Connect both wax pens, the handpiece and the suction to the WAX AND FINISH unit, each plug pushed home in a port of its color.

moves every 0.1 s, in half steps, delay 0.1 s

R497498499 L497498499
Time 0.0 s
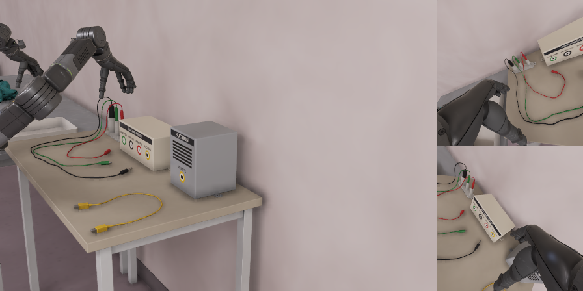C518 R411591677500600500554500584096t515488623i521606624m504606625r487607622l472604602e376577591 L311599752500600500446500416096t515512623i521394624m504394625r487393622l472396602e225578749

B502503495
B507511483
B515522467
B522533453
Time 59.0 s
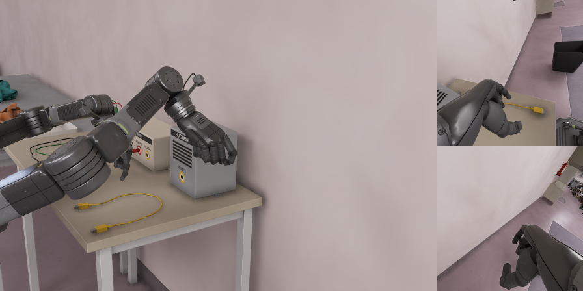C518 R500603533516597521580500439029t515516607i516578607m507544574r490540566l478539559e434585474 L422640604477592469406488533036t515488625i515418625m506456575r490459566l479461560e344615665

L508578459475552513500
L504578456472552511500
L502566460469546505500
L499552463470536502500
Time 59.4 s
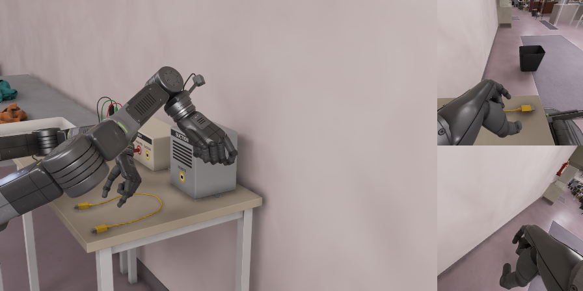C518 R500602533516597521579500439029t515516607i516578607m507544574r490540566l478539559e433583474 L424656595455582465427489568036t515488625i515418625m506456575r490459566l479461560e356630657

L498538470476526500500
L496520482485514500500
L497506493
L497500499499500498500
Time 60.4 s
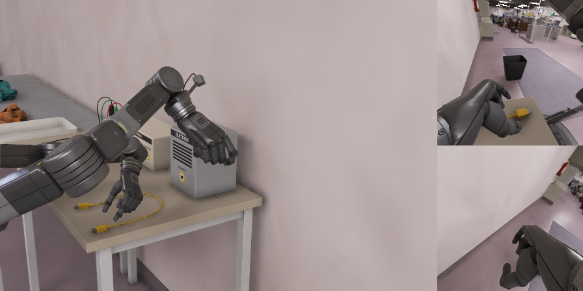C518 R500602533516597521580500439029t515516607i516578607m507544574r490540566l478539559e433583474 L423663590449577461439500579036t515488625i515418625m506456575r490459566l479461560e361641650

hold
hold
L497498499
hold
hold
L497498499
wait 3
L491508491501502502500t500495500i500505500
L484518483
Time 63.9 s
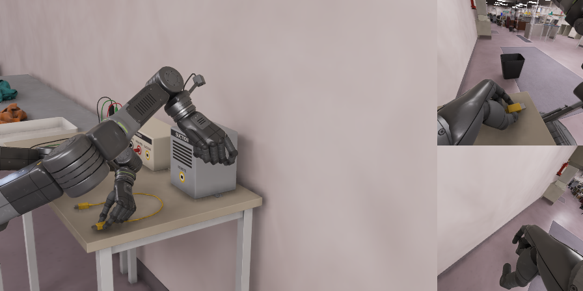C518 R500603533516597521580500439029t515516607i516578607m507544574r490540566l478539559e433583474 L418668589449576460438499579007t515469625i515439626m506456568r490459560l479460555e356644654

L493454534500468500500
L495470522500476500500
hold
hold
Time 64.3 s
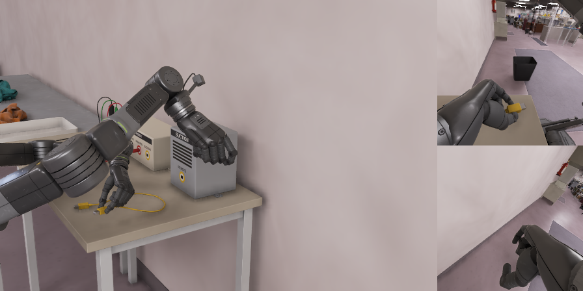C518 R500602533516596521580500439029t515516607i516578607m507544574r490540566l478539559e433583474 L418661594457576452426500567007t515469625i515439626m506456568r490459560l479460555e350642659

hold
hold
L495482518500484500500
L492470536500468500500t502495498e452482535
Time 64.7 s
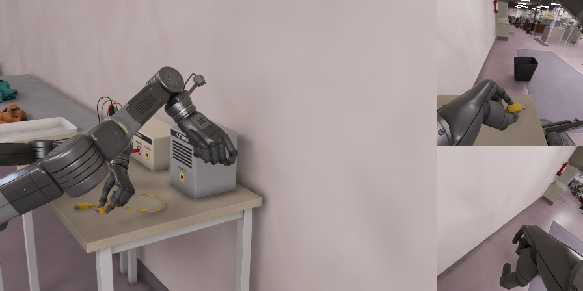C518 R500603533516597521580500439029t515516607i516578607m507544574r490540566l478539559e433583474 L418661594457576452425499566007t515469625i515439626m506456568r490459560l479460555e350642659

L491468552500460500500
L491476552500460500500
L492484556502460499500
L492492556502460499500
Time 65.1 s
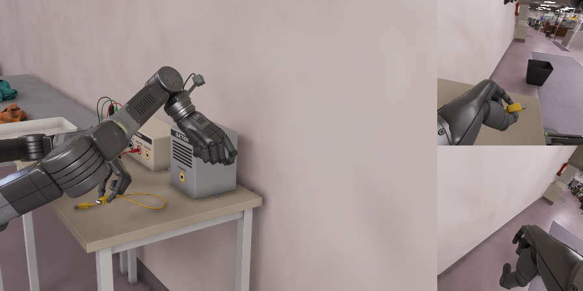C518 R500602533516597521580500439029t515516607i516578607m507544574r490540566l478539559e433584474 L417656604470576442411499545007t517469624i515439626m506456568r490459560l479460555e339638667

L491496557500460500500
L490498555500460500500
L490500555500462500500t500496499i501506498
L492500554500462500500
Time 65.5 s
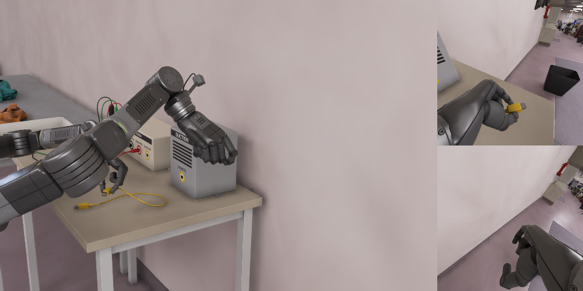C518 R500602533516597521580500439029t515516607i516578607m507544574r490540566l478539559e433584474 L416655616489576437401500517007t517469624i515439626m506456568r490459560l479460555e325637672

L492500554500460500500e445482510
L491500552500460500500
L492498554502460499500
L491500552503460501500
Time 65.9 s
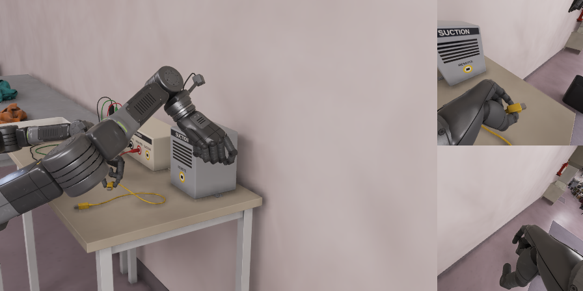C518 R500602533516596521580500439029t515516607i516578607m507544574r490540566l478539559e433583474 L416655628507576436401500488007t516469624i516440625m506456568r490459560l479460555e312634674

L492498554503460501500
L491498552500460500500
L493500552500462500500
L493500552500460500500
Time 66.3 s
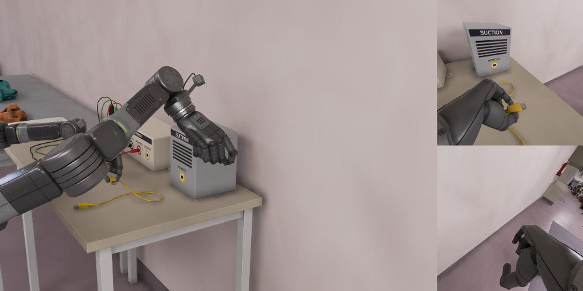C518 R500602533516597521580500439029t515516607i516578607m507544574r490540566l478539559e433583474 L415655640525577441408499460007t516469624i516440625m506456568r490459560l479460555e303631675

L493500552500460500500
L492498550500460500500
L493498552503460501500
L493498552503460501500
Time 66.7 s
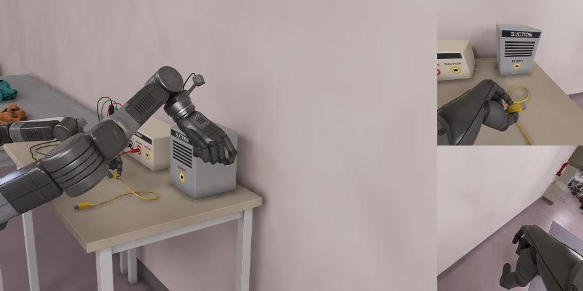C518 R500602533516597521580500439029t515516607i516578607m507544574r490540566l478539559e433583474 L414656652541576450423499436007t516469624i516440625m506456568r490459560l479460555e298631674

L492500550500460500500
L493500552500460500500
L493498552500460500500
L494498549500460500500e505496502
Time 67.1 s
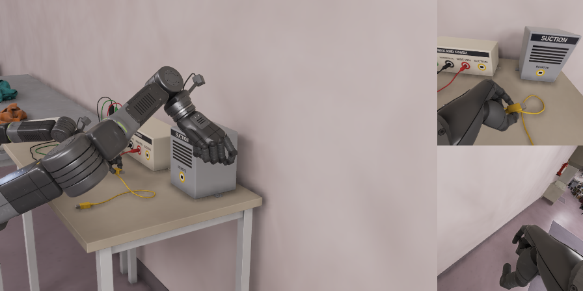C518 R500602533516597521580500439029t515516607i516578607m507544574r490540566l478539559e433583474 L413656664553577465445500416007t516469624i516440625m506456568r490459560l479460555e296631674

L494498549500460500500
L496498550503460501500
L496500550503460501500
L495500548500460500500
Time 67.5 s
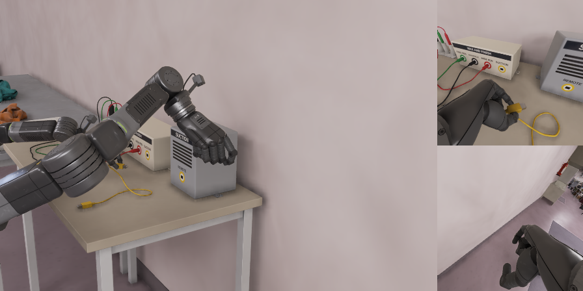C518 R500602533516597521580500439029t515516607i516578607m507544574r490540566l478539559e433584474 L412656676561577482472500404007t516469624i516440625m506456568r490459560l479460555e298630674

L495500548500460500500
L496500550500460500500
L498502549502462499500t500494499
L501504550503460501500t499494499i500504499
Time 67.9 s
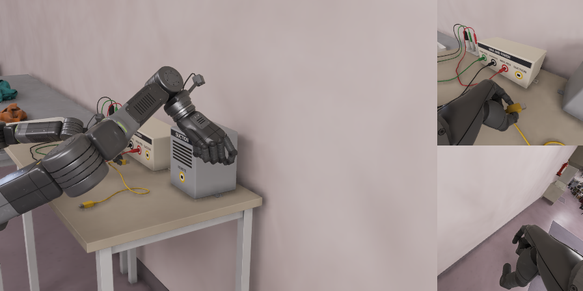C518 R500602533516597521580500439029t515516607i516578607m507544574r490540566l478539559e433583474 L412657688564577500501499400007t516469624i516440625m506456568r490459560l479460555e304632675

L503506549501460502500e546500499
L506508548500460500500t500494499i501505499
L511510548502460499500t501495499
L516510545502462499500
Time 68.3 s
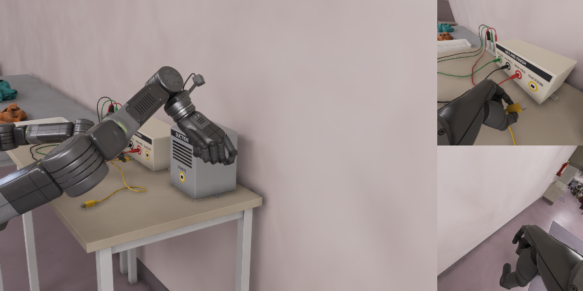C518 R500602533516597521580500439029t515516607i516578607m507544574r490540566l478539559e433583474 L413659701560577521533500405007t515469625i516439626m506456568r490459560l479460555e315633674

L522508538500466500500
L526504532501474502500
L523500522501484502500t500493498i500507498l500499499
L518500511502492499500t500495499i500505498
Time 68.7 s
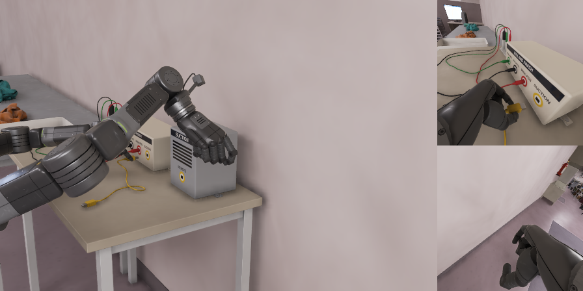C518 R500602533516597521580500439029t515516607i516578607m507544574r490540566l478539559e433583474 L417661709555577533551500414007t516469625i516439626m506456568r490459560l479460555e325634672

L511498506502496499500
L505498502
Ll500500501
hold
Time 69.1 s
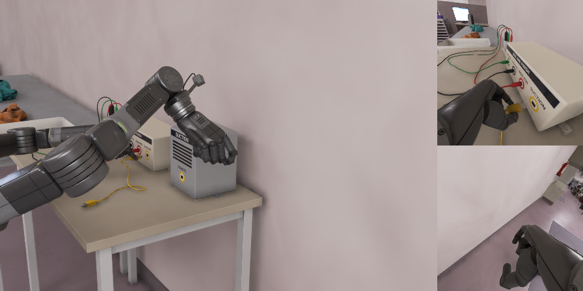C518 R500602533516597521580500439029t515516607i516578607m507544574r490540566l478539559e433583474 L420661712553577535555501416007t516469625i515439625m506456568r490459560l478459554e330634671

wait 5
L500496496
hold
hold
hold
L508496503498500501500
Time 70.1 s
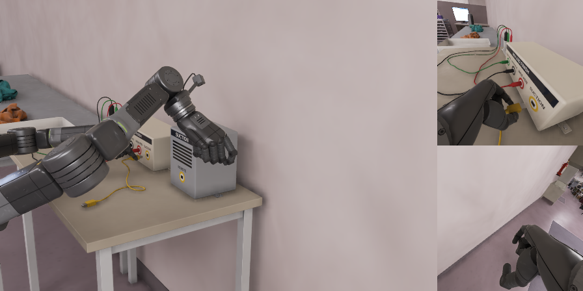C518 R500602533516597521580500439029t515516607i516578607m507544574r490540566l478539559e433583474 L420661712553577535555501416007t516469625i515439625m506456568r490459560l478459555e330634671

L517496508
L520496511497502499500
L519496507e520490495
L514494507
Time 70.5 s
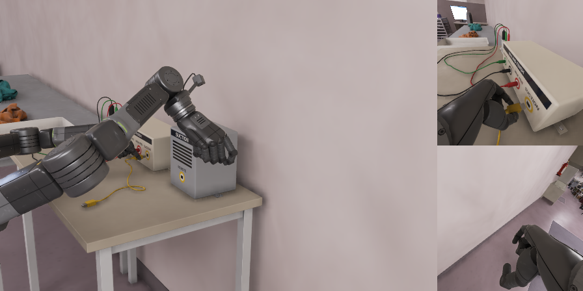C518 R500602533516597521580500439029t515516607i516578607m507544574r490540566l478539559e433583474 L423661714553578533554499416007t516469625i515439625m506456568r490459560l478459555e333634670

L509494505
L508496503
L508496503
hold
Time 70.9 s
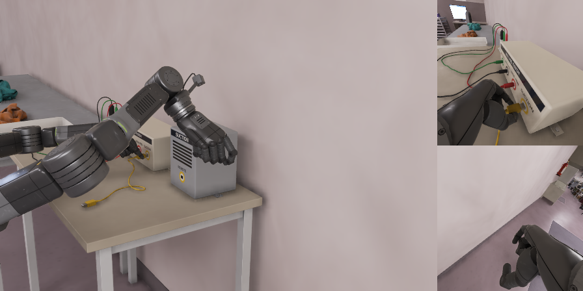C518 R500602533516597521580500439029t515516607i516578607m507544574r490540566l478539559e433584474 L425661715553578533554499416007t515469625i515439625m506456568r490459560l478459555e335633669

Lt502494499
Lt503493498i501506498l501500499
Lt503492498i501507498m500500499r500500499
Lt503491498i501508498m500500498r499499498l500500498
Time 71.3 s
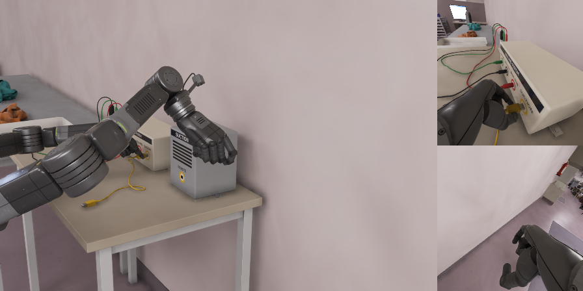C518 R500602533516597521580500439029t515516607i516578607m507544574r490540566l478539559e433584474 L426661715554578533554499416006t515469624i515439625m506456567r490459560l479459554e336633669

L502498499i501509498m500500497
Lt503490497i502510497m500500497r500499498l500499498
Lr500499498
Lt504484495i503516495r500500499
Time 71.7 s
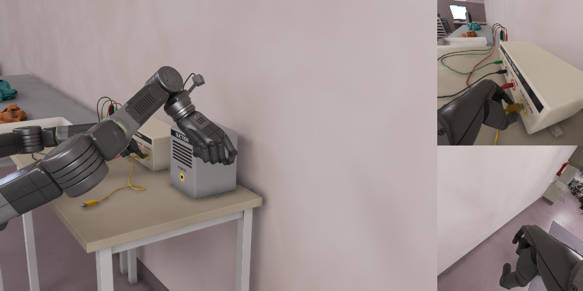C518 R500602533516597521580500439029t515516607i516578607m507544574r490540566l478539559e433584474 L426661715554578533554499416006t515468624i516439625m506456564r490458557l478459552e336633669

L503498497t505472489i505527488m500500501
Lt506462481i507537479m500499500
L504498498
L506498499t506462481i508537479m500499499r500499499
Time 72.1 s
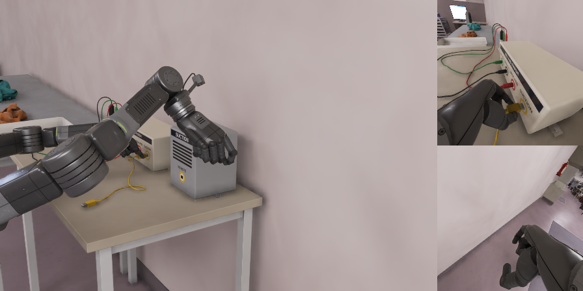C518 R500602533516597521580500439029t515516607i516578607m507544574r490540566l478539559e433584474 L426661715554578533554499416004t516467624i516440625m507455564r490458557l478458552e336633669

L510498502l500500499
L512498503m500500499
L512498501
L514498502
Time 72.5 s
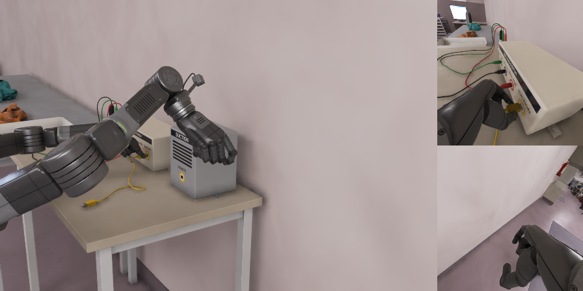C518 R500602533516596521580500439029t515516607i516578607m507544574r490540566l478539559e433584474 L427661716553578534554499416004t515466624i516440625m507455563r490457556l478458551e337633668

L517500503
L519500503
L519500503
L516500502
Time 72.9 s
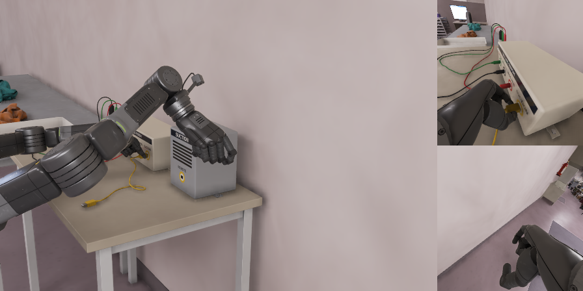C518 R499602533516596521580500439029t515516607i516578607m507544574r490540566l478539559e433584474 L428661717553578534555499416004t514466624i516440625m507455563r490457556l478458551e339632667

Lt506463481
hold
hold
L508500499
L501500497
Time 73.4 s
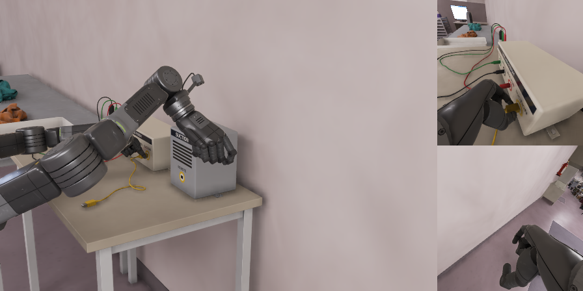C518 R499602533516596521580500439029t515516607i516578607m507544574r490540566l478539559e433584474 L428661717553578534555499416004t513466624i515439625m507455563r490457556l478458551e340632667

L498500496
L498500495
L498498495
hold
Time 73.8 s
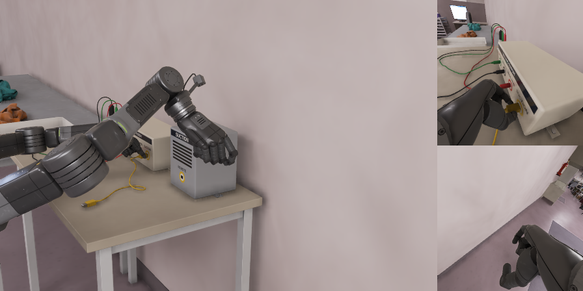C518 R500603533516597521579500439029t515516607i516578607m507544574r490540566l478539559e433584474 L428661717553577534554499416004t515466624i515439625m507455563r490457556l478458551e338633668

hold
L500498496t502480493i504521492
L503498497t499500500i500501500
Lt500501500i500499500
L501494497t500501500i499499500
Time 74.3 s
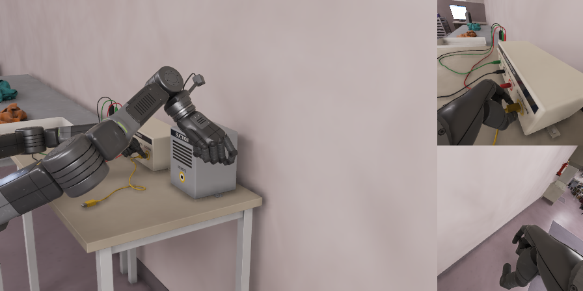C518 R500602533516597521580500439029t515516607i516578607m507544574r490540566l478539559e433584474 L428661717554577534554499416006t515467624i516438626m507455563r490457556l478458551e338633668

L493480494500504500500t500502499i499499499
L486464489500508500500i499498499
L478458486500510500500t500508500i500492499m500502503r500502503l500501503
L475462483500510500500t500513501i500487500m500501504r500501503
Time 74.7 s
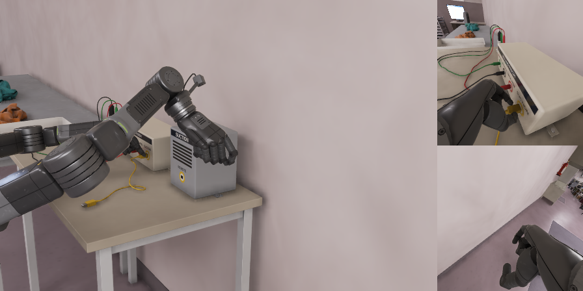C518 R500602533516597521580500439029t515516607i516578607m507544574r490540566l478539559e433584474 L426656715555578531551499414010t515470623i515436625m507455563r490457556l478458551e334631670

L473466484500510500500t500517501i500484501m500501508r500502507l501502506
L472470482500510500500m500501507l501501503e470486511
L477476482501508502500i500495500m500500506r500500504l500500503e471486509
L483482486501508502500m500500504r500500502l500500502
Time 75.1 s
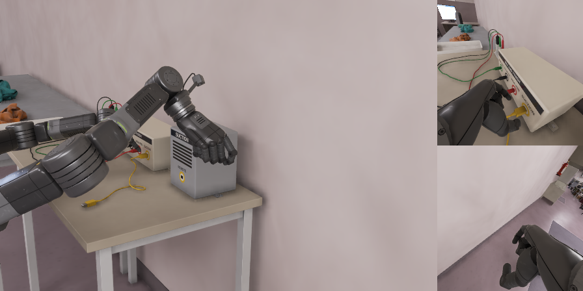C518 R500602533516597521580500439029t515516607i516578607m507544574r490540566l478539559e433583474 L421651712557577528545499411032t515485625i515420626m507457570r490459562l478460556e328629672

L490490492500506500500r500500502
hold
Ll501500501
Lr500501501
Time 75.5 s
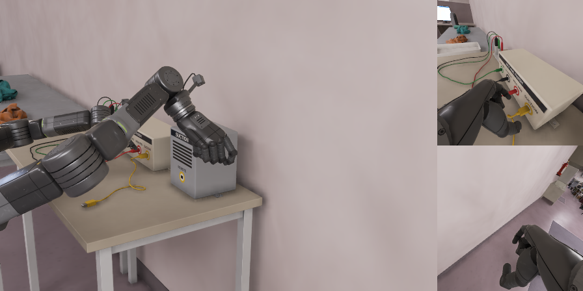C518 R500602533516597521580500439029t515516607i516578607m507544574r490540566l478539559e433583474 L419649711558578526542499409035t515488624i515419625m507457574r490459565l478460558e325628673

hold
Ll500501501
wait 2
L497498484500508500500
L492498468500516500500
L490500463500528500500
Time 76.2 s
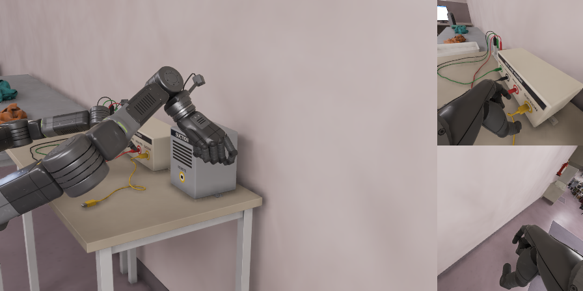C518 R500602533516597521580500439029t515516607i516578607m507544574r490540566l478539559e433583474 L419649709558578524538499408035t515488625i515419625m507457574r490460566l478461560e324628673

L490500463500536500500
L491500465500540500500
L491500465500540500500
L491500465500540500500
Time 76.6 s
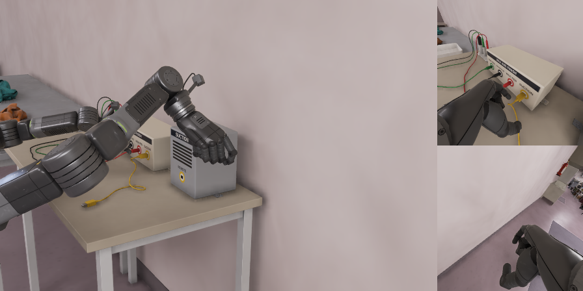C518 R500602533516597521580500439029t515516607i516578607m507544574r490540566l478539559e433583474 L417649701562578508514499401035t515488625i515419625m507457574r490460566l478461560e314630674

L492500464500540500500
L492498464499540498500
L492500464499538498500e461494500
L491500465500538500500
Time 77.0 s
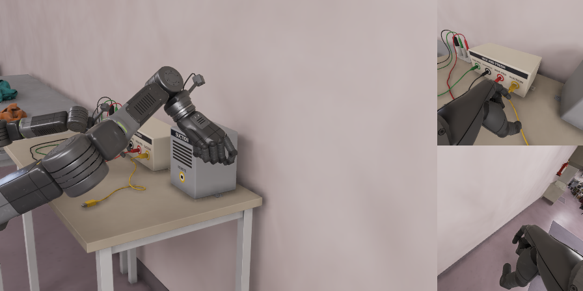C518 R500602533516597521580500439029t515516607i516578607m507544574r490540566l478539559e433583474 L415650693562577490485499401035t515488625i515419625m507457574r490460566l478461560e305630675

L492500464500540500500
L493498466499540498500
L493500466500540500500
L493500466500540500500
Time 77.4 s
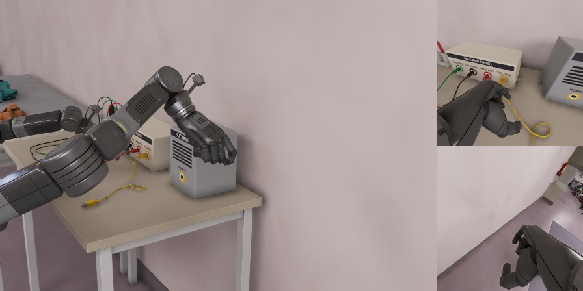C518 R500602533516597521580500439029t515516607i516578607m507544574r490540566l478539559e433584474 L414650686557577472457499410035t515488625i515419625m507457574r490460566l478461560e298629675

L492500464500540500500
L494500463500540500500
L496500462500540500500
L495500465499538498500
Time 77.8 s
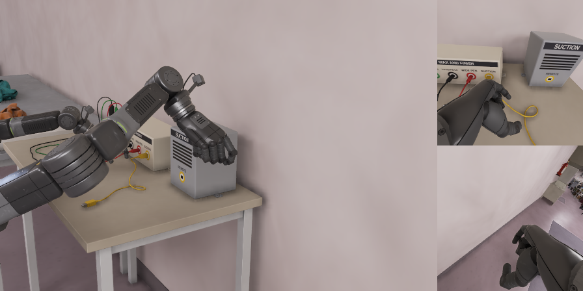C518 R500602533516597521580500439029t515516607i516578607m507544574r490540566l478539559e433584474 L412651677545577456431499428035t515488625i515419625m507457574r490460566l478461560e295630674

L494502463499540498500
L493502461502540499500
L496500462502540499500
L496500462500540500500e521502502
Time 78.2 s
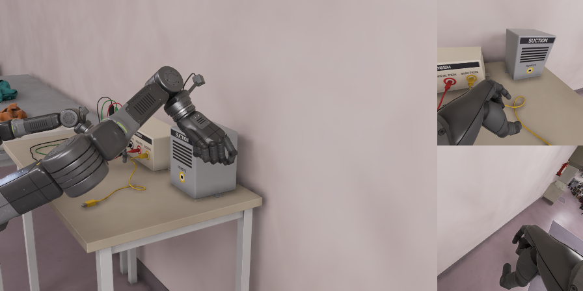C518 R500602533516597521580500439029t515516607i516578607m507544574r490540566l478539559e433584474 L410652669531577445413500451035t515488625i515419625m507457574r490460566l478461560e297632674

L496500462500540500500
L496500462500540500500
L495502460500540500500
L495500460500540500500
